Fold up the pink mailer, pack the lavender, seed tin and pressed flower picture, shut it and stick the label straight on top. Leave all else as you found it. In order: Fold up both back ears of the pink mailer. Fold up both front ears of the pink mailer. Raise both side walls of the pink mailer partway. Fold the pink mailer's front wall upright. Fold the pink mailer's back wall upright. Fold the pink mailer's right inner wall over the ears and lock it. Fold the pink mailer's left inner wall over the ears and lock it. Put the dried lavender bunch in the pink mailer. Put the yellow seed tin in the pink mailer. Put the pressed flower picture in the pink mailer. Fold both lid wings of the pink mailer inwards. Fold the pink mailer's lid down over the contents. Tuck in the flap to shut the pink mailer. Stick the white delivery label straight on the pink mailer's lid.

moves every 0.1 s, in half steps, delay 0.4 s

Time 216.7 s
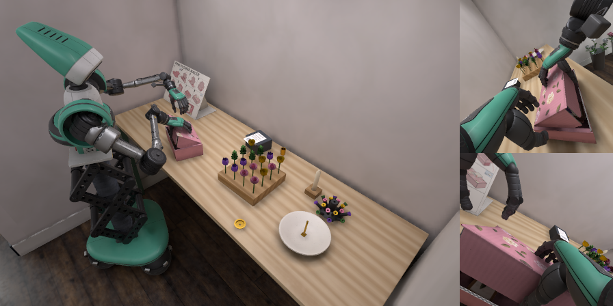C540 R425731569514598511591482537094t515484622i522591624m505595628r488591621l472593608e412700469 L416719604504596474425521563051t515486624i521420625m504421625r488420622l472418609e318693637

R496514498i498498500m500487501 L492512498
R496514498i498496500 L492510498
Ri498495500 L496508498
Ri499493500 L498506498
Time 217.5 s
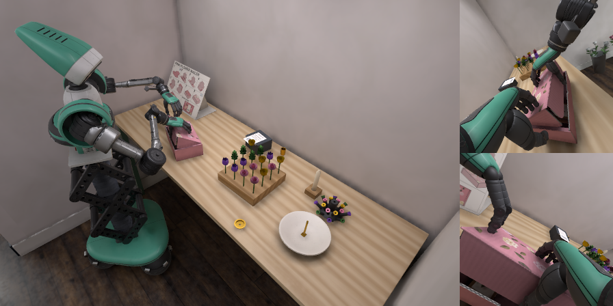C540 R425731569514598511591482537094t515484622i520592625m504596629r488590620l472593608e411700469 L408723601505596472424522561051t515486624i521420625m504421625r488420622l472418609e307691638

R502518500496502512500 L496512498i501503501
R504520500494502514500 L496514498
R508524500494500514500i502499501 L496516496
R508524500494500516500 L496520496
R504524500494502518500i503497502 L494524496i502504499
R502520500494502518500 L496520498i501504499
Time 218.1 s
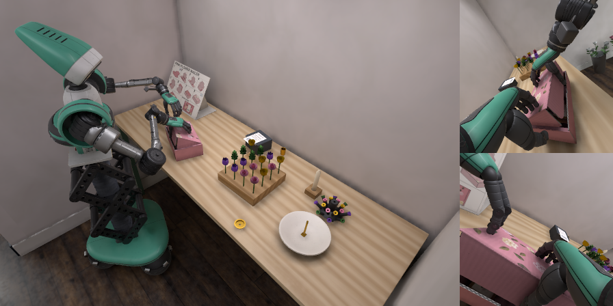C540 R425731569514598511591483537095t515483621i520591625m504596629r488590620l472593608e411700469 L408723600505596471424522561051t515486624i520419626m504421625r488420622l472418609e306691638

R500520498494500516500i501495501 L494518498
Ri499495499 L496514498
hold
Li501505500
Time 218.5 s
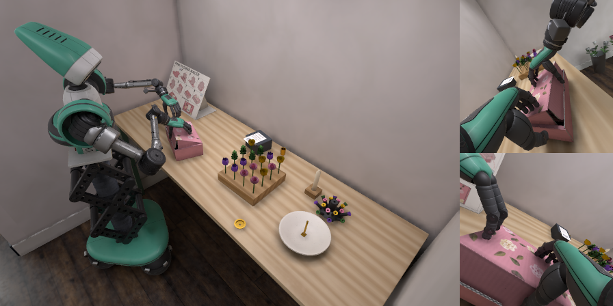C540 R425732569512599510592485537096t515481621i522592626m505597628r488590620l472593608e411700470 L407726600505596471424522561051t515486624i521420626m504421625r488420622l472418609e305691638

hold
R500516500 L500506500
R496512498 L500510500
R490508494e504496502 L498512500i500505500
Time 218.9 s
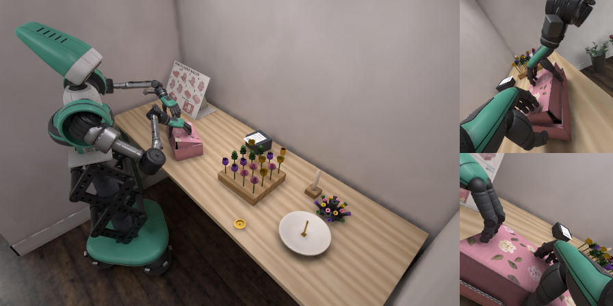C540 R424733568509599510592488537096t515481620i522589625m505598628r488590620l472593608e411700470 L406728599505596471424522561051t515486624i521420625m504421625r488420622l472418609e304691638

R486504492i499504500 L498512500
R486498494t500507502i498506500 L498512500
R488496496496500508500i499504500m500487501 L498514500500500504500
R492494498496500508500t500502501i500499500m500493501 L496518498498500506500i499500500
R500496500t500501501m500493501 L496518500498500506500i499499500
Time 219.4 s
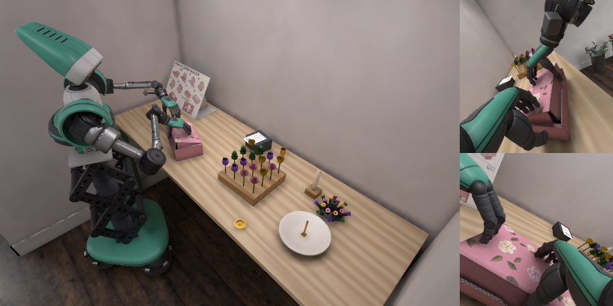C540 R424733568508599509592489537095t515483621i522588625m505598629r488590620l472593608e411700470 L405729599505596471424522561050t515486624i522421626m504421625r488420622l472418609e304692638

R508496502 L496520498498500506500i499498500
R510496504500500502500 L496520498498500506500i500497500
R512498504 L496520498498500506500
R518502506 L498518498498500506500
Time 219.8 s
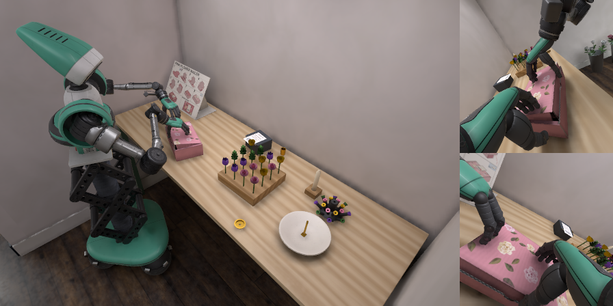C540 R421732567505600507592493537085t515489623i520592625m505586630r488590620l472593608e412699470 L405732599502596471423521561049t515486624i521424625m504421625r488420622l472418609e304692637

R524510508 L498514498498500506500
R520520508 L500512500498500506500
R512528504502500496500 L500510500498500506500
R502528502502500494500 L498510500
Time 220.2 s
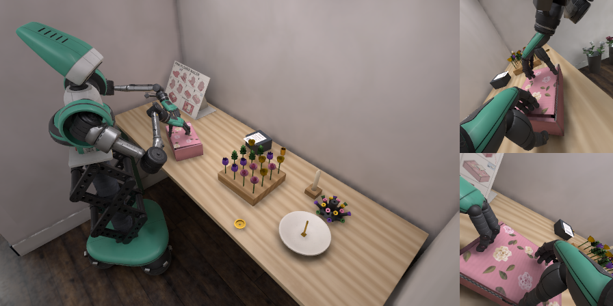C540 R423731568503600507593495537081t515490624i521591625m505581630r488590620l472593608e412699471 L404735599499595469423519561050t515486624i521422625m504420625r488420622l472418609e304694636

R498524500504500492500
R498518500
R498516498500500500500
Lr500501501
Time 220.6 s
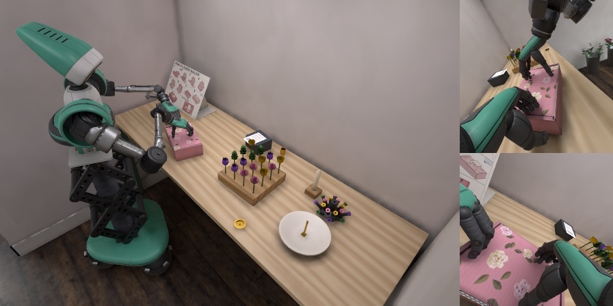C540 R427734569504600507593494537081t515490624i521591625m505581630r488590620l472593608e412699471 L404737599496595468422517560050t515486624i521421625m504421625r488420621l472418609e305695636

R500514500 Lr500502501
R502508498t500505501i500497500m499488496r500495501l500494501 L500506500t500497500i500503500m500503500r500503501l500504500
R506472494498500502500t500511501i500492500r500490501l500489501e510484496 L500490500t500491500i500505500m500508500r500508501l500506500
R514430486500498498500t499514501i500488500r500486501l500486501e520470492 L500472500t500490500i500505500m500505500r500511500l500506500
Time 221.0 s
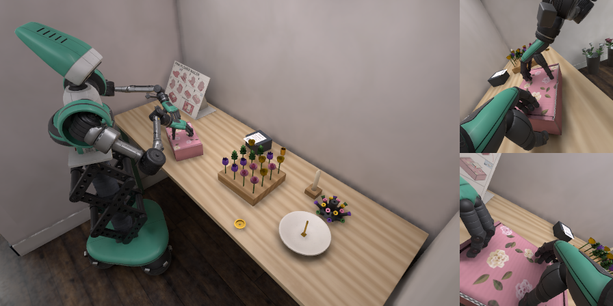C540 R427736569509599509592488537081t515490624i521591625m505581630r488590620l472593608e411700470 L404737599497595468422518560050t515486624i521421625m504421625r488419621l472418609e305695636

R532408468502496490500t499512500i500488500r500488501l500488500 L504456502502500502500t500496500i500505500m500505500r500505500l500506500
R547420447502496484500t500510499i500488500r500489500l500490500 L506452504504498498500t500497500i500505500m500504500r500504500l500505500
R565434437502496482500t500509500i500493500r500495500l500495500 L510454508506494496500i500502500m500501500r500502500
R575444439502494480500t500511500i500495500r500496500l500497500 L512456512508492494500t500493498i500504499m500502499
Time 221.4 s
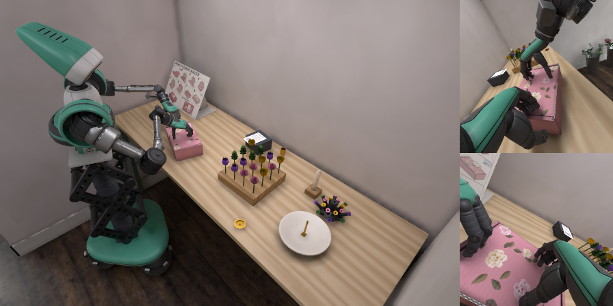C540 R428732569509599509592488537066t516497625i521585625m504571626r488583621l473584609e412700470 L404736599495595468422517560041t515481624i521425626m504425625r488424622l472423609e305695636

R589460449504492484500t500513500i500496500 L516460518510492494500t499500500i500501500m500501500
R599472459504492486500t500512500e501464438 L518462520510492494500t500496499i500504499m500502499
R605480465506494488500t501515497i500491498m500496498e499466450 L518466520510490492500t500502501i500500501m500501501
R606484470506494488500t500502500i500499500m500500499 L518468520510490492500t500497500i500501500m500501500
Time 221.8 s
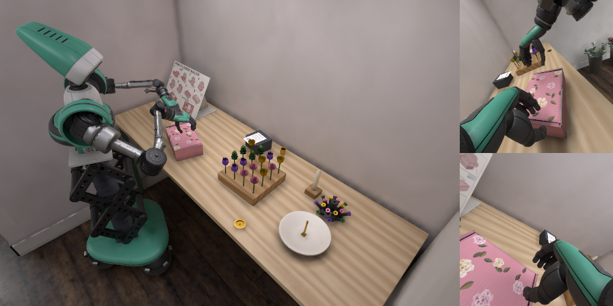C540 R439717558519598511589478540045t515510624i521573625m504569626r488571621l473573609e415693460 L405727600498596471421516559033t515477624i521429625m504429625r488429622l472428609e306691638

R606484470506492490500t500501500i500501500m500501500 L518466518510490492500t500502501i500499501
R606484470506492490500 L518468518510490492500i500499500
R608484472508492490500 L518468518512490492500
R610486472508494488500 L518468518512490492500
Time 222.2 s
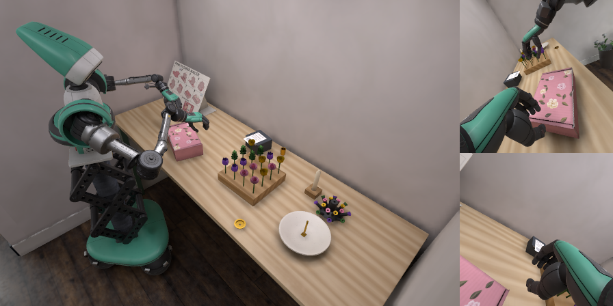C540 R459711550528595515584468543025t516526623i521566625m504567625r488570622l473572609e415686448 L409719604504597478418516555028t515474624i521432625m504431625r488430622l472428609e306688640

R608486472506494488500 L518468518510492492500
R600486471506494490500e510482502 L516470518510492494500
R564490481504496492500 L510482512506494496500
R526498492
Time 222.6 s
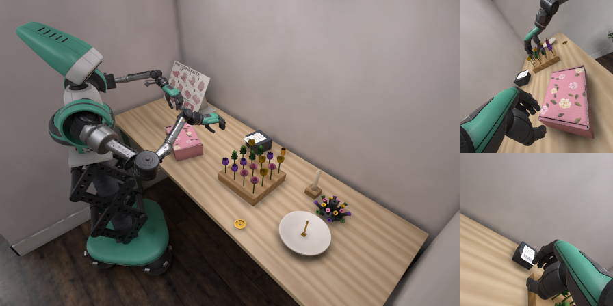C540 R481708544533592520579461547029t515525624i521569625m504569625r488570622l473572609e415682443 L413713608511598486415517550030t515475625i521431626m504431625r488430622l472428609e307686641

hold
R498500502
hold
L500500500
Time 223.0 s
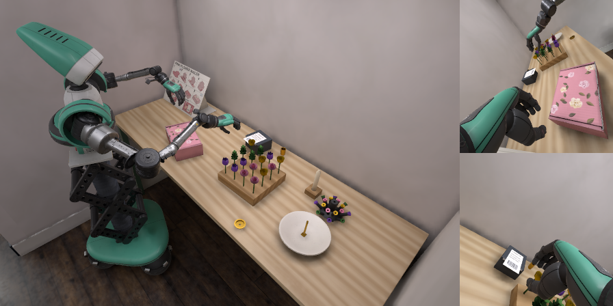C540 R498706539538589524575455548029t515525624i521569625m504569625r488570622l473572609e416679443 L416708612515599492413517547030t515476625i521431626m504431625r488430622l472428609e309685642

hold
R498502502
hold
hold
R500500500
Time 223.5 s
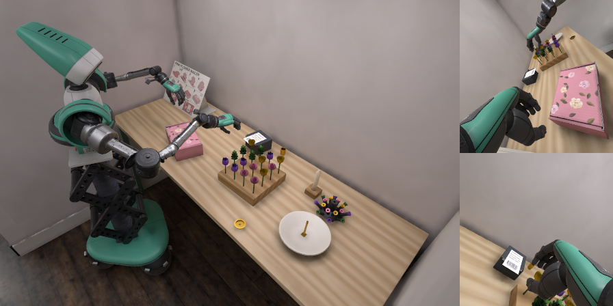C540 R498706539539589524575454548029t515525624i521569625m504569625r488570622l473572609e416679443 L416708612515598492413517547030t515476625i521431626m504431625r488430622l472428609e308685642

hold
R500498500 L500498500
hold
Re504508498 L500496500e502506504
R500498500e506516496 Le504514508
Re508524496 Le508522508
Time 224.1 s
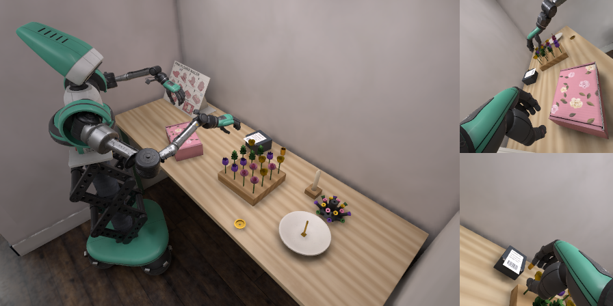C540 R498706540539589524575455548029t515525624i521569625m504569625r488570622l473572609e416679443 L416708612515598492413517547030t515476625i521431626m504431625r488430622l472428609e308685642

R500494500e510524496 Le510526508
Re510526496 Le510530508
Re512530496 Le512532510
Re514530498 Le514532510
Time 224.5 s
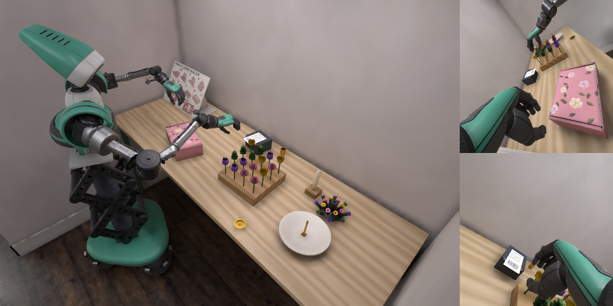C540 R498707540538589524575455548029t515525624i521569625m504569625r488570622l473572609e417681443 L416708612515598492413517547030t515476625i521431626m504431625r488430622l472428609e309686642

Re514532498 Le516534510
Re512530500 Le516532508
R500498500e512528500 Le514530508
R500498500e510522500 L498498498e512526506
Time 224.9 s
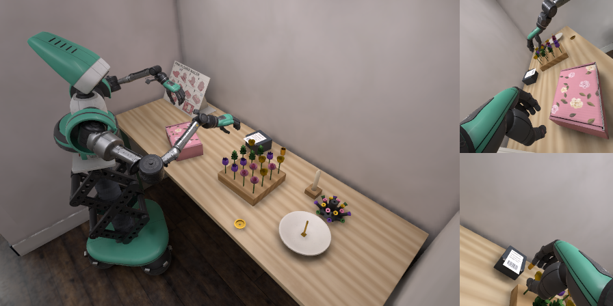C540 R498706540539589524575454548029t515525624i521569625m504569625r488570622l473572609e419686442 L416708612515598492413517547030t515476625i521431626m504431625r488430622l472428609e311692644

Re508520500 L498502498e510522504
R498498500 Le508514504
R498502500 L500502500
hold
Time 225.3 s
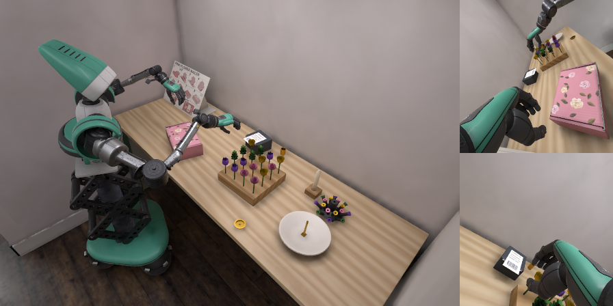C540 R498706540539589524575454548029t515525624i521569625m504569625r488570622l473572609e422692442 L416708612515599492413517547030t515476625i521431626m504431625r488430622l472428609e314698646

hold
hold
R500502500
hold
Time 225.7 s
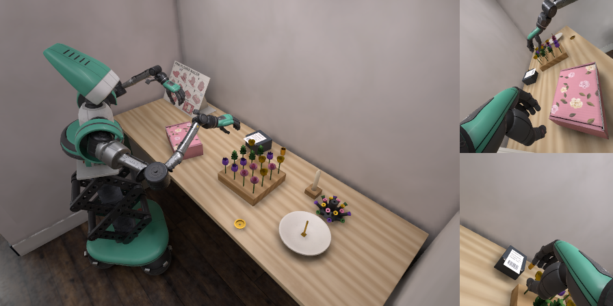C540 R498706540539589524575454548029t515525624i521569625m504569625r488570622l473572609e423696442 L416708612515599492413517547030t515476625i521431626m504431625r488430622l472428609e316701647

R506508506504502492500
R512520518508504478500
R514530528512506468500
R516532530512506466500
R516532530515506464500
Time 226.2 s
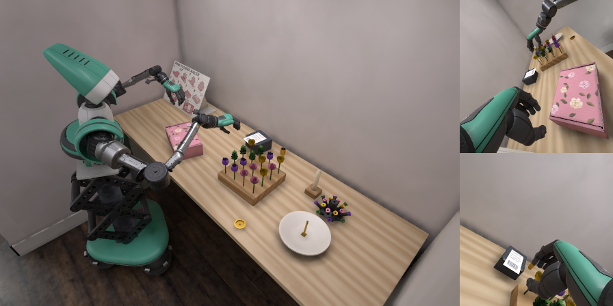C540 R498706540539589524575454548029t515525624i521569625m504569625r488570622l473572609e423695442 L416708612515599492413517547030t515476625i521431626m504431625r488430622l472428609e316701647

R518532530515506464500
R520540530515506464500
R522550532515508464500e473578552
R524570530512506468500e467578558
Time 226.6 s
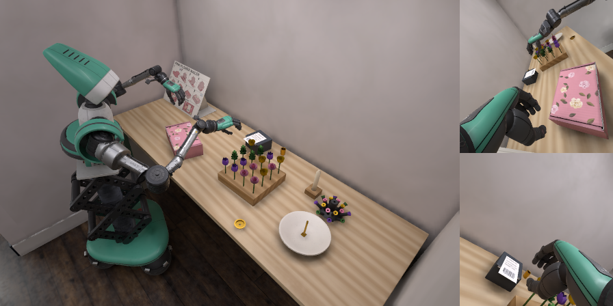C540 R502711544555579528567438541029t515525624i521569625m504569625r488570622l473572609e421703444 L416708612515599492413517547030t515476625i521431626m504431625r488430622l472428609e316701647

R526586524508504476500e465572562
R534598520504504486500e473556564
R548592521e487532570
R550564519
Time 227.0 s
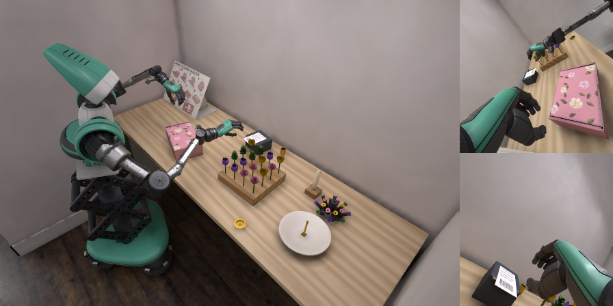C540 R506718551573560532551420532029t515525624i521569625m504569625r488570622l473572609e418717452 L416708612515599492413517547030t515476625i521431626m504431625r488430622l472428609e316701647

R540530515
R530504510
R528498510
R522496508
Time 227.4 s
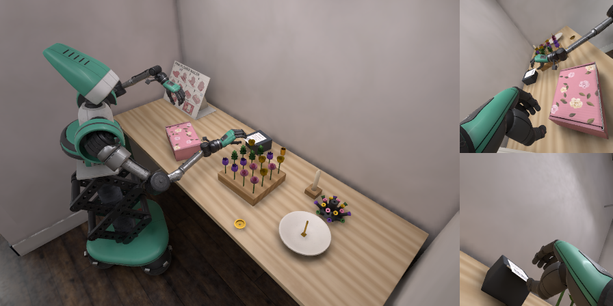C540 R513736556580550533542414528029t515525624i521569625m504569625r488570622l473572609e413728465 L416708612515599492413517547030t515476625i521431626m504431625r488430622l472428609e316701647

hold
hold
hold
hold
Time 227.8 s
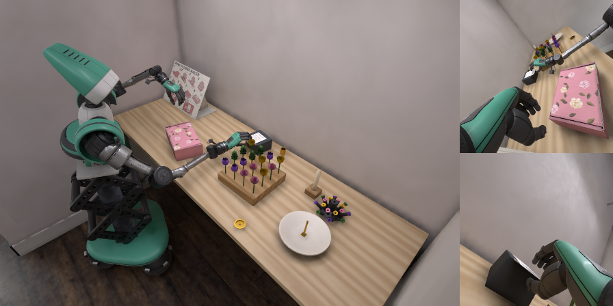C540 R520740559580550533542414528029t515525624i521569625m504569625r488570622l473572609e415727473 L416708612515599492413517547030t515476625i521431626m504431625r488430622l472428609e316701647

hold
hold
hold
R500498498
hold
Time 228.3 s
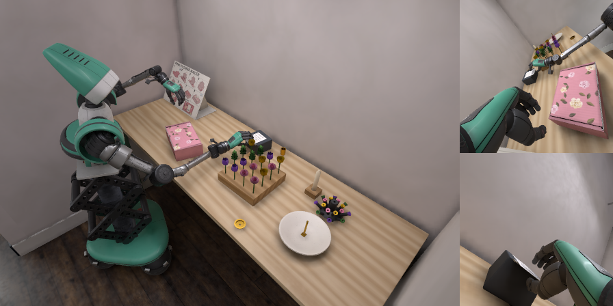C540 R522740559580550533542414528029t515525624i521569625m504569625r488570622l473572609e415726474 L416708612515599492413517547030t515476625i521431626m504431625r488430622l472428609e316701647

hold
Rm500499500
Rt500504500i500496500m500495500r500495500l500495500
hold
Rt500504500i500496500m500495500r500495500l500495500
Rt500504500i500496500m500495500r500495500l500495500
Ri500496500m500495500r500495500l500495500
Rt499503500i500496500m500495500r500495500l500495500
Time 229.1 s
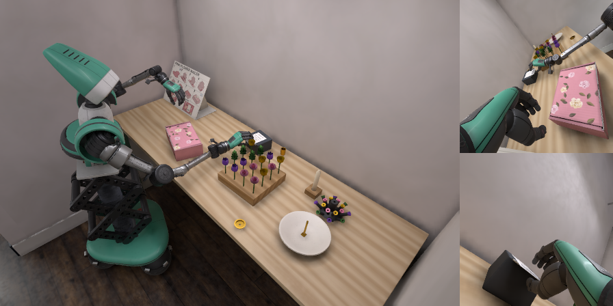C540 R522740559580550533542414528028t515525624i521568625m504568625r488569622l473571609e415726474 L416708612515599492413517547030t515476625i521431626m504431625r488430622l472428609e316701647

Rt499504500i500496500m500495500r500495500l500495500
Ri500496500m500495500r500495500l500495500
Rt500504500i500495500m500495500r500495500l500495500
Rt500504500i500495500m500495500r500495500l500495500
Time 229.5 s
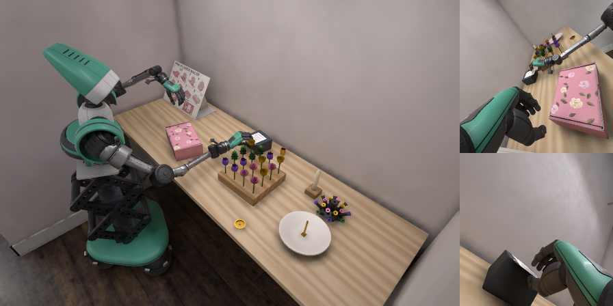C540 R522740559580550532542414528016t516530624i521563625m504561625r488562622l472564609e415726474 L416708612515599492413517547030t515476625i521431626m504431625r488430622l472428609e316701647

Rt500504500i500495500m500495500r500495500l500495500
Rt500504500i500495500
Rt500504500i500496500
Rt500505500m500499499
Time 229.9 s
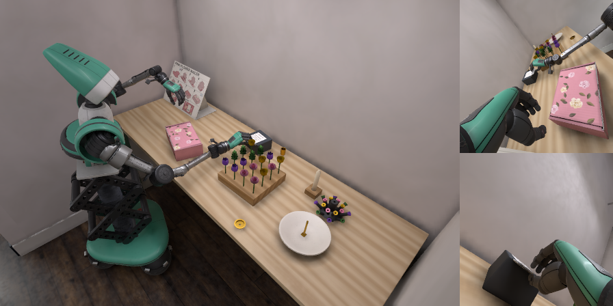C540 R522740559580550533542414528007t515534624i521558625m504555625r488556622l472558609e415726474 L416708612515599492413517547030t515476625i521431626m504431625r488430622l472428609e316701647

Rt500503499i500498499m500498499r500497500l500497500
Rt501507497i500496498m501496498r500496500l500496500
Rt501511496i500493497m501495498
Rt501512496r500498499
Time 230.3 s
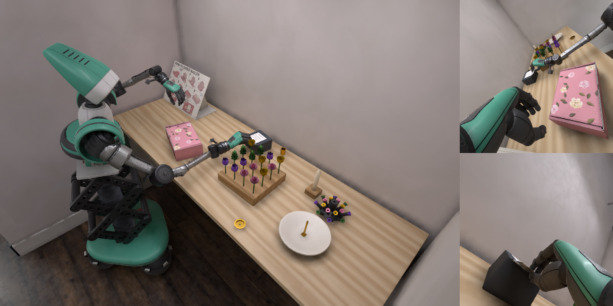C540 R522740559580550533542414528000t515537625i521553626m504552626r488551622l472553609e415726474 L416708612515599492413517547030t515476625i521431626m504431625r488430622l472428609e316701647

Rr500498499
Rt501512496
Rr501498499
hold
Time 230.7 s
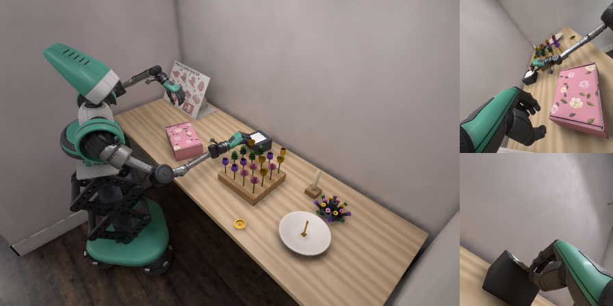C540 R522740559580550532542414528000t515538624i521552625m504551626r487548622l472550609e415726474 L416708612515599492413517547030t515476625i521431626m504431625r488430622l472428609e316701647

hold
R498490500
R498476500
R496462498
R494456498
R494458496
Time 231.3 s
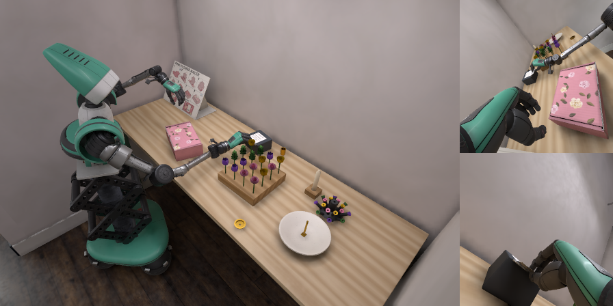C540 R522740559581550532542414528000t515539624i521551625m504551626r488548622l472549609e415726474 L416708612515599492413517547030t515476625i521431626m504431625r488430622l472428609e316701647

R496460498
R498460498
R498458498
R496458498
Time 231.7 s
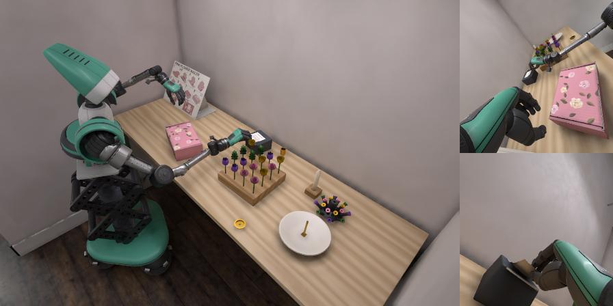C540 R521734559580550533542414528000t515540624i522552625m504551626r488547621l472549609e416726472 L416708612515599492413517547030t515476625i521431626m504431625r488430622l472428609e316701647

R496458498
R486444494e514474472
R472420488e519466456
R444418493500502500500e511474454
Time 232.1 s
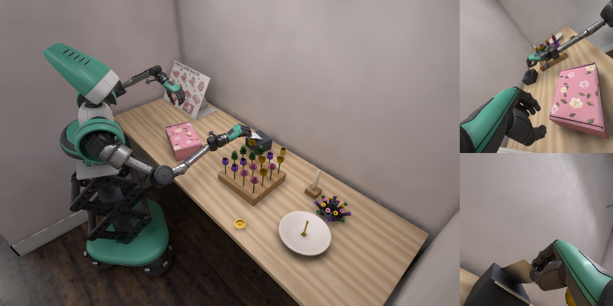C540 R521726558580550532542414528000t515540624i522552625m504551626r488547621l472549609e417724470 L416708612515599492413517547030t515476625i521431626m504431625r488430622l472428609e316701647

R416444509500504500500e498494470
R396472527500506500500e490510488
R391490534500508500500
R389500538498508500500
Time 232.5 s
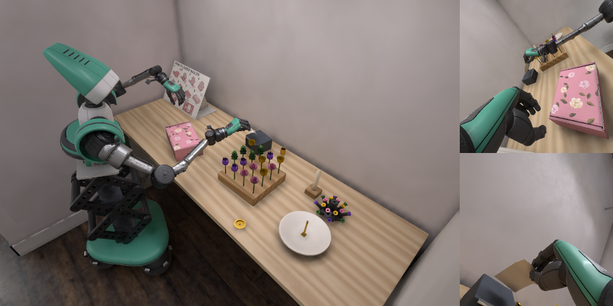C540 R518714557581549532542413527000t515540624i522552625m504551626r488547621l472549609e420719464 L416708612515599492413517547030t515476625i521431626m504431625r488430622l472428609e316701647

R389502538500508502500
R389500538500508500500
R389500538500508500500e483528542
R389500538500508500500e483526550
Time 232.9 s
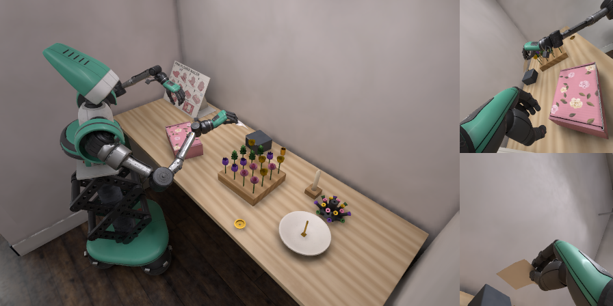C540 R499705560582549529543413526000t515540624i522552625m504551626r488547621l472549609e419720461 L416708612515599492413517547030t515476625i521431626m504431625r488430622l472428609e316701647

R389500540500508500500e479528558
R389502540500508500500e473528564
R389500538500510500500t501509497m500495498e471524568
R389498536500510500500e469520572
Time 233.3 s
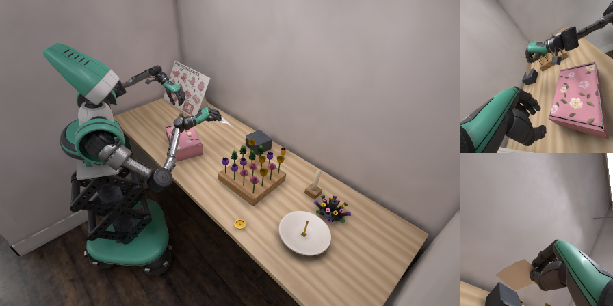C540 R480705567583550525544414524000t515540624i522552625m504551626r488547621l472549609e415726467 L416708612515599492413517547030t515476625i521431626m504431625r488430622l472428609e316701647

R389500538500508500500e465518574
R418500529500506500500
R460500513
R492500502
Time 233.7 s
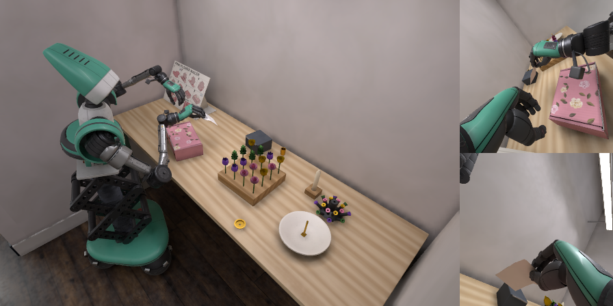C540 R455705576585550520546414521000t515540624i522552625m504551626r488547621l472549609e410731479 L416708612515599492413517547030t515476625i521431626m504431625r488430622l472428609e316701647

hold
hold
hold
B498500500
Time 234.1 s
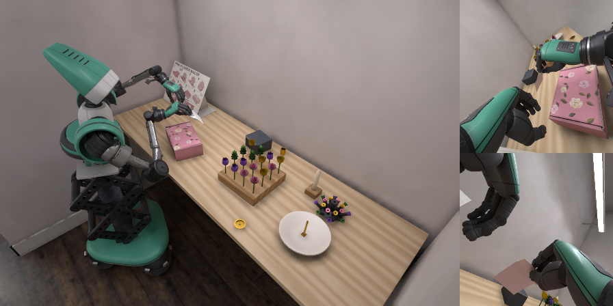C540 R438705581585550516547414518000t515540624i522552625m504551626r488547621l472549609e405734490 L416708612515598492413517547030t515476625i521431626m504431625r488430622l472428609e316701647

B489500500
B475500500
B464500500
B463500500
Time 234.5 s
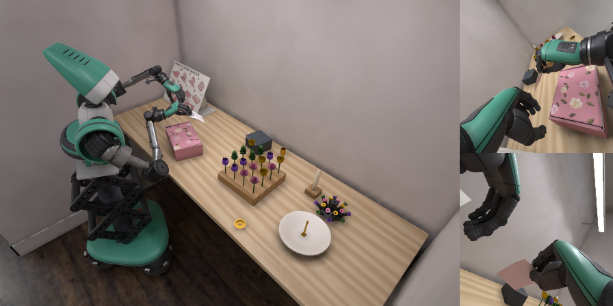C540 R438705581585550516547414519000t515540624i522552625m504551626r488547621l472549609e405734490 L416708612515599492413517547030t515476625i521431626m504431625r488430622l472428609e316701647

B474500500
hold
hold
hold
